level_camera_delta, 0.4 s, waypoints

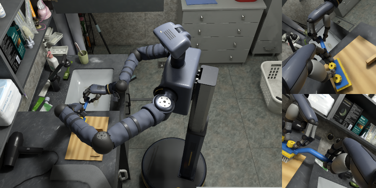R -357 1228 988, -64 76 -14, -77 -64 6, 11, tips 15 34 125, 21 59 125, 4 59 125, -13 58 122, -28 56 110. L -383 1231 868, 0 100 -1, -20 -1 -98, 22, tips 15 -28 124, 24 -65 125, 7 -66 125, -10 -41 64, -21 -40 58. Base. Camera 2323, -3 77 64, 100 3 0

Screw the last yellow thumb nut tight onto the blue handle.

R500500500500500500489t501519494i499486495m500496498r501497499l500500500 L501499502502422501501t500501500i500501500m500500500r500501501l501501502
